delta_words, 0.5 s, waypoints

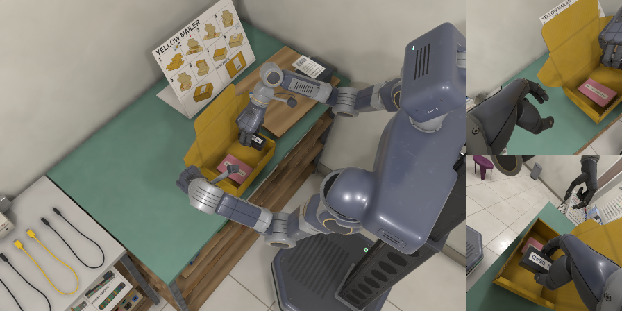R 64 1138 782, 0 100 0, -59 0 -81, 36, tips 15 20 124, 24 71 125, 6 72 125, -10 43 56, -22 42 51. L -99 1077 566, 12 98 17, 62 6 -78, 36, tips 15 -21 124, 23 -72 125, 6 -72 125, -10 -40 66, -22 -40 59. Base. Camera 2039, 0 85 53, 100 0 0

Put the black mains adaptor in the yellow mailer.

R left 4 down 39 away 4 tipaway 0 close 15t503529492i498486496m499486495r500500500l500500500 L right 1 tipaway 0t500499500i500501500m500501500r500500500l500500500 B500500500
